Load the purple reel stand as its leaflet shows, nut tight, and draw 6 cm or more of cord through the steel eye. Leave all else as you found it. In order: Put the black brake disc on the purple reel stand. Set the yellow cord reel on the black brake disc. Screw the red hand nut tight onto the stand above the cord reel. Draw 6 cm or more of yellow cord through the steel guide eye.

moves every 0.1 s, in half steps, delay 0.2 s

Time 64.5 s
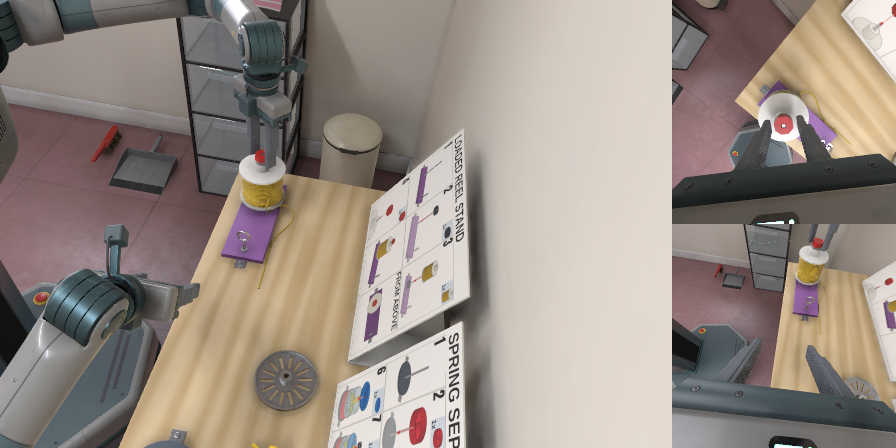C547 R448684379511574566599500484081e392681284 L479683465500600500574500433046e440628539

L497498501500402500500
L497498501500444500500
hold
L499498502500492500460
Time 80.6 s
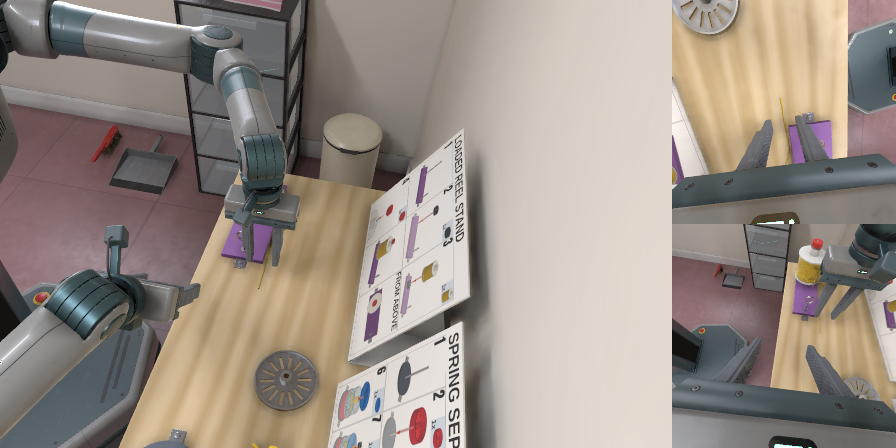C547 R448684379511574566599500484081e388643269 L484706413500600500401500515042e452640493

R499498502 L499518502500500500485
R500500500 L499536502500498500481
L499548502
R500500500 L499546502
L499540502500498500500
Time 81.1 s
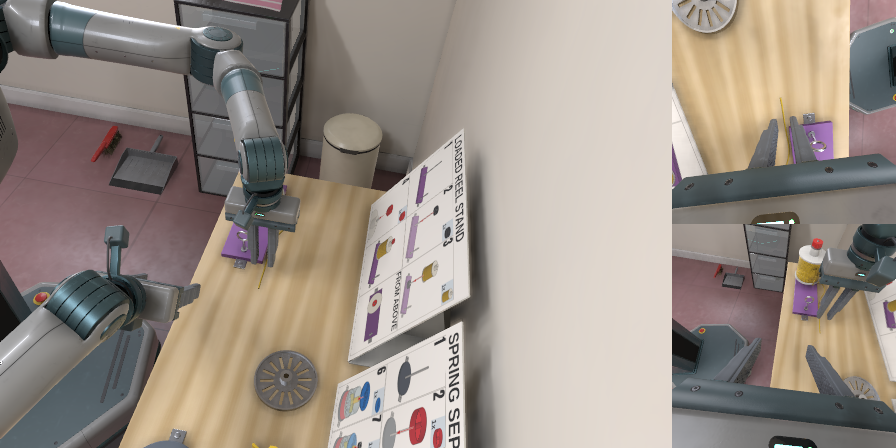C547 R449684378511574566599500484081e388643269 L484709413500600500401500515023e452641492

L499532504
L497522503
L497512501
hold
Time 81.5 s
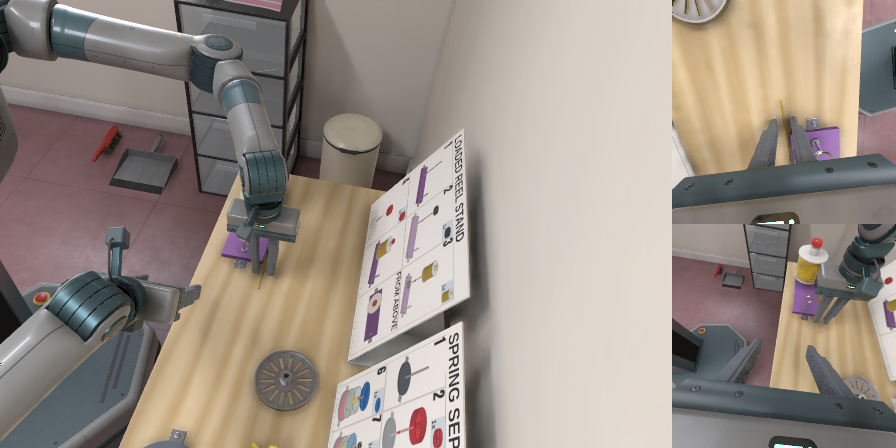C547 R449684378511574566599500484081e388643269 L485716413500600500401500514023e452645492

L497502501498500499478
hold
hold
L497502503500500500500
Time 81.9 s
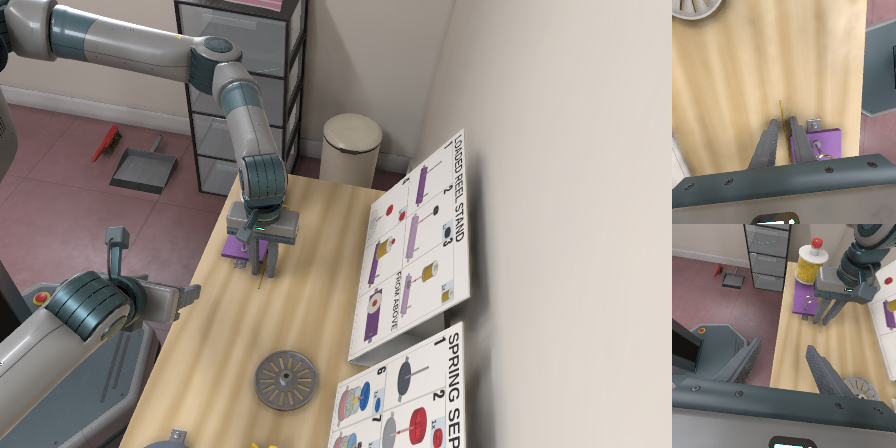C547 R449684378511574566599500484081e388643269 L485717413500600500401500513022e452646492

L499498504
L499476504
L499452508497500501500
L499434525491500501500
R500498506500498500492 L496432548484502502500
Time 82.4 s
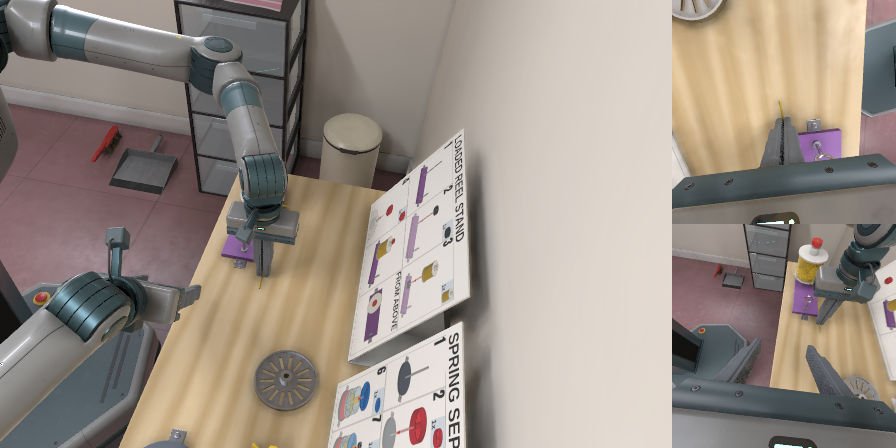C547 R449684378511574566599500484081e388643269 L485717413500600500401500513003e452646492

R511506522 L493444571480502503500
R525516540500500500489 L492460585474502505500
R541530564 L491478593474502505500
R552540579500500500489 L488490594474502505500
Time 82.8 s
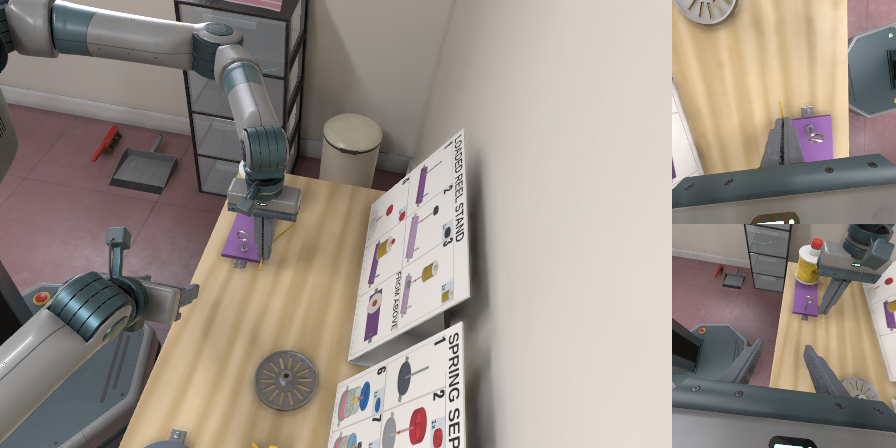C547 R449684379510574566599500485073e389643269 L484707419500600493401501514003e451642503

R561544591 L477496584477502504500
R563546596500500500489e600546572 L464500569481502503500
R563544596 L454500546
R560542593499502497495 L451500526
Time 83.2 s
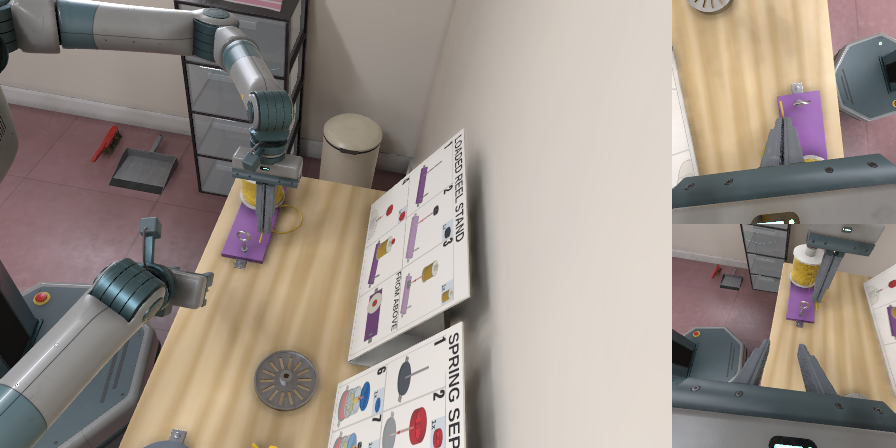C547 R457690390510574567599501485050e401650277 L483704434497598479401500515003e446645523

R551536578 L463500511
R538528561 L479500504499500502500
R524516538
L495498502
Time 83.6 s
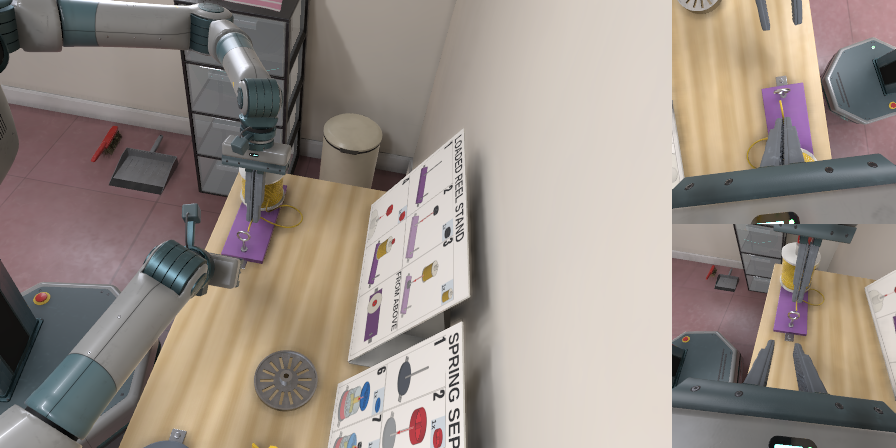C547 R467697405510574566599500485034e416657288 L476704439497597474401501516003e441647533

R503502508500500500500
hold
hold
hold
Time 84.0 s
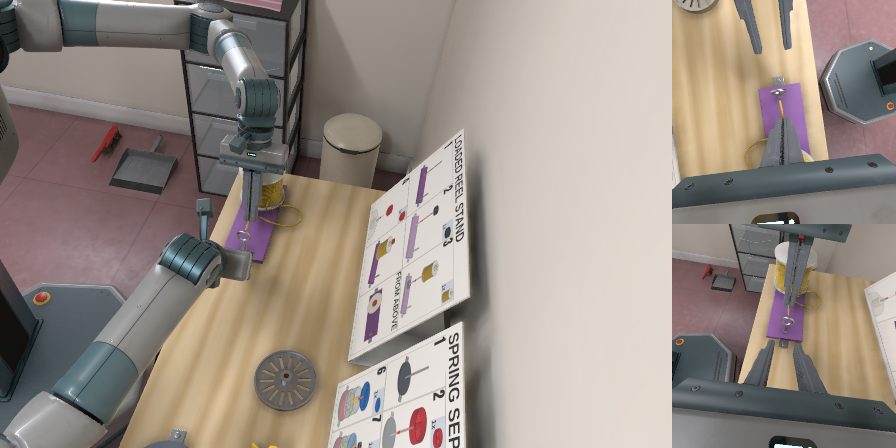C547 R470699409510574566599500485034e419659292 L475705439496596474401500515003e441647533

R500504515500500500496 L496498488
R503508529500500500493 L493498475
R506514543 L491498464
R509516547 L490498460
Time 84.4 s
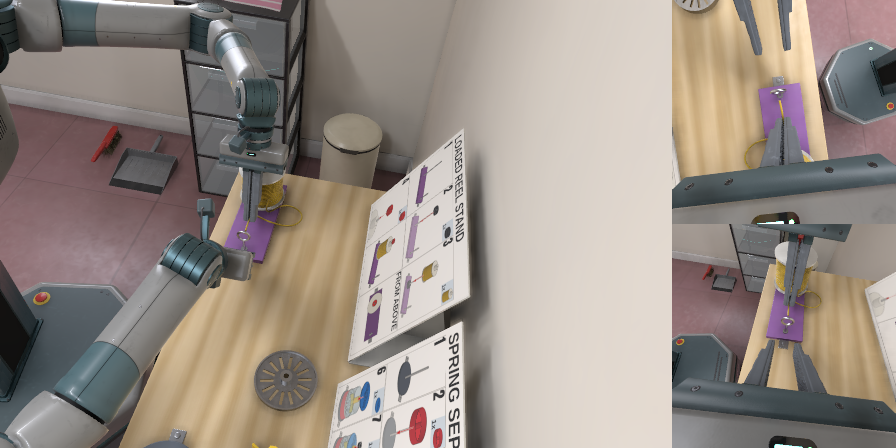C547 R470700410510574566599500485030e420659293 L475705439496596474401500515003e441647533

R508514544 L490496460
R506512539 L493496463
R502508533 L494496472
R501508529
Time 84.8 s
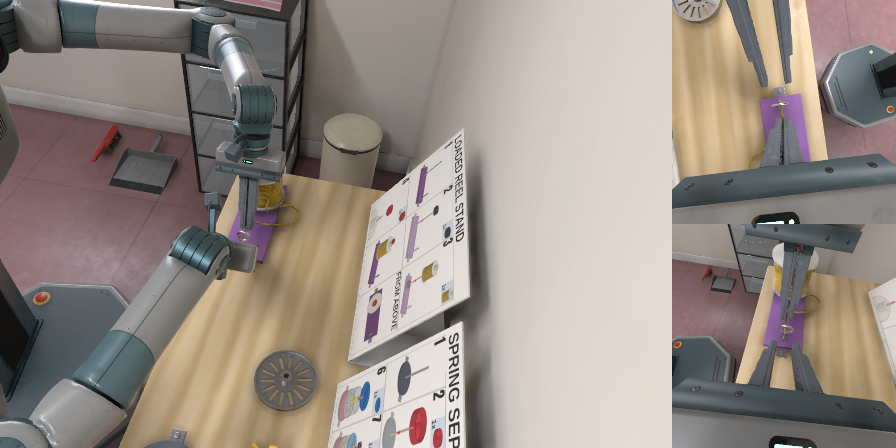C547 R472702416510574566599501485027e424661298 L474705433496597474401500515003e443647528

R501504520
hold
hold
R499498504499500497473
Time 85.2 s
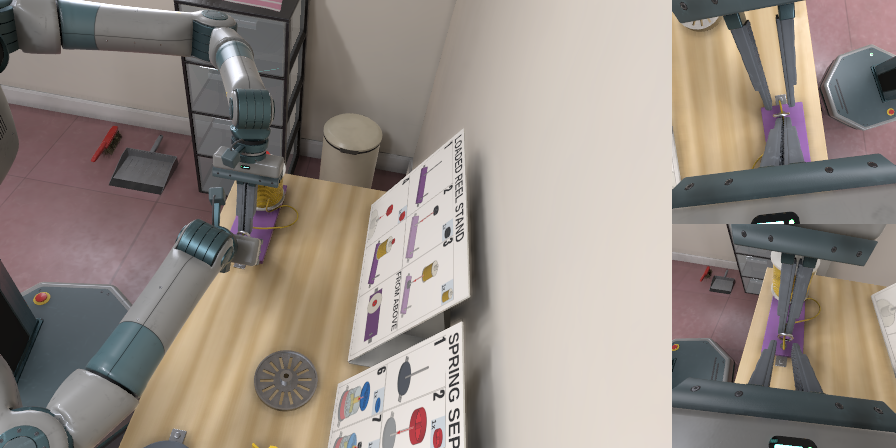C547 R472704421510574566599501485027e426663302 L473704430496597474401500515003e444647525

hold
hold
R497498501
hold
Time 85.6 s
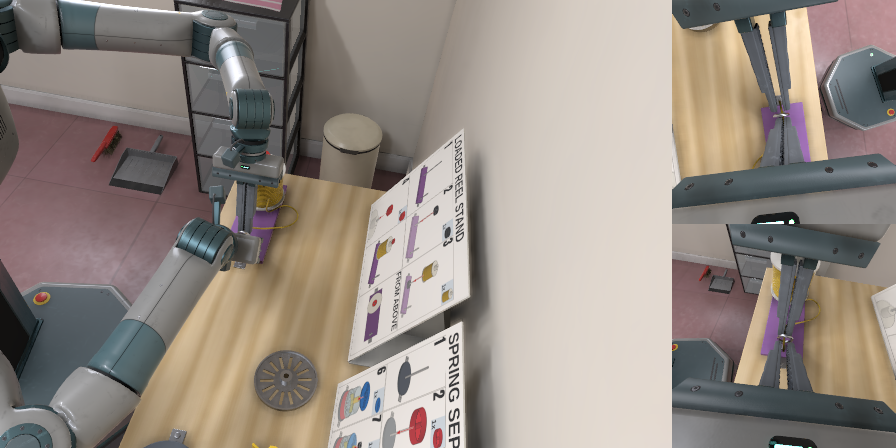C547 R473704422510574566599500485002e427663302 L473704429496597474401500515003e444647525

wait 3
R498498499
hold
hold
L497498501500500500523
hold
hold
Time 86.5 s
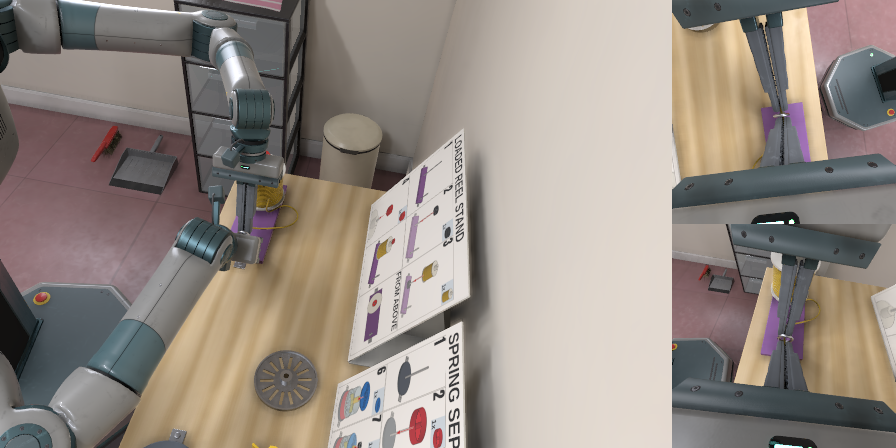C547 R472704422510574566599500485002e427663302 L473704429496596474401500515004e444648525

hold
R496500490 L499488504500500500506
R492502467 L500468506
R488506444 L498440510498500499511
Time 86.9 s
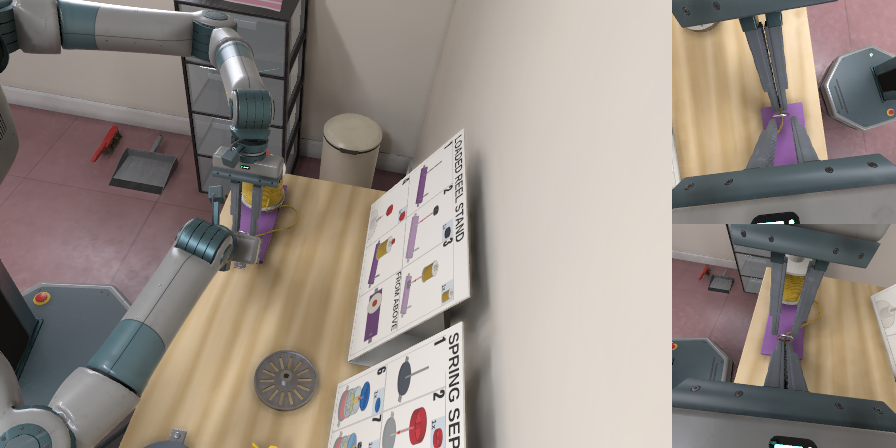C547 R472704421510574566599500485002e427663302 L473704429496596474401500515032e444648525

R487512426 L492414514
R484522421e447492444 L478400517493500501517
R484534421 L463392522487500501500
R486538428 L449396525481500503514
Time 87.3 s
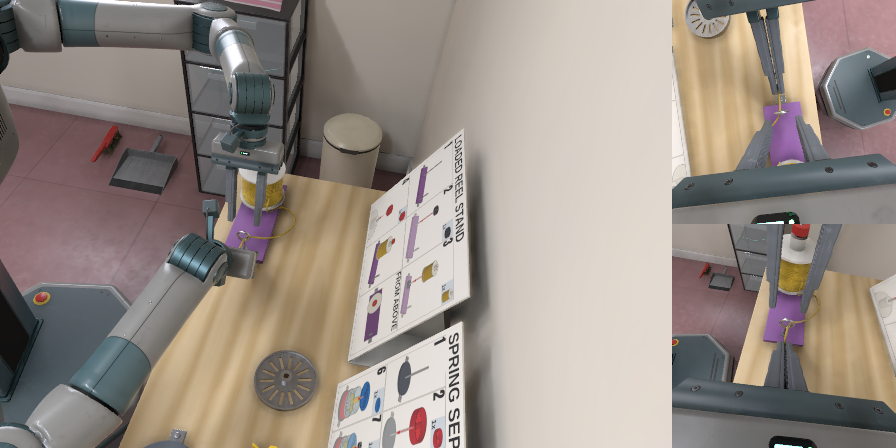C547 R471706413511574566599499485002e422663296 L473695431496596473401500515056e444644527

R488540439 L442400526479500504500
R492530456 L443414525481500505507
R493518474 L453432520483500504500
L467454513
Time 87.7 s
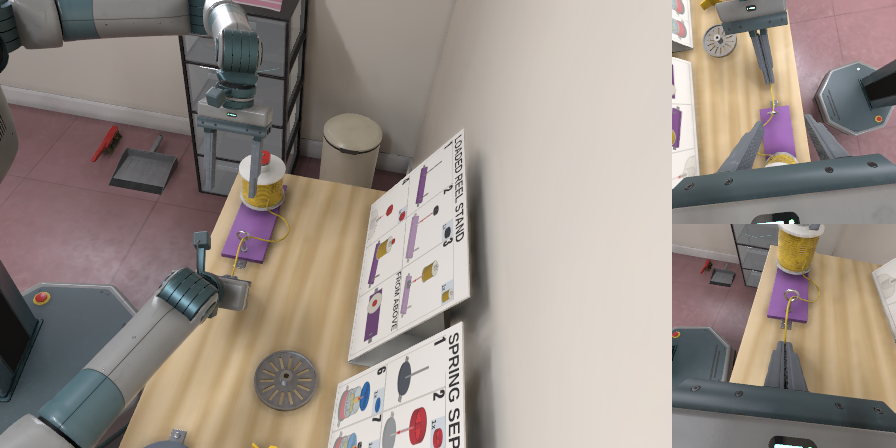C547 R469712401511574566599499485002e413662288 L465679435495593464401500515081e442638535

L480474507493500501500
hold
hold
L497498501
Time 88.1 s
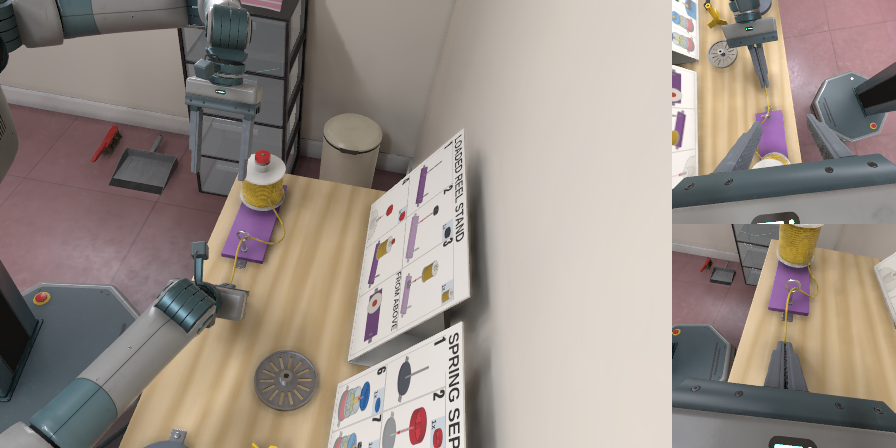C547 R469713399510574566599500485002e410662286 L461671436494591459401500515080e439636541

hold
hold
R499498502500502500528
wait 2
R497498501500500500500
